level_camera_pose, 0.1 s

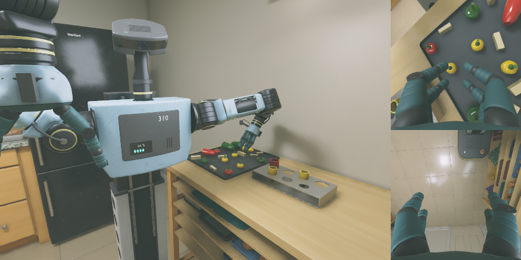R -208 111 265, 0 100 0, 84 0 54, 112, tips 19 -66 131, 19 66 131, -19 66 131, -19 -66 131. L 265 358 1083, -51 83 -22, 1 26 97, 26, tips 19 22 131, 19 -21 131, -19 -21 131, -19 21 131. Base. Camera 1330, 0 23 97, 100 1 0
R448528316500600500584500554112t500500500i500500500m500500500r500500500 L566590521449583478501526597026t500500500i500500500m500500500r500500500 B500500500

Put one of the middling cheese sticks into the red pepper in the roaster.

L556591534433572482485510598027
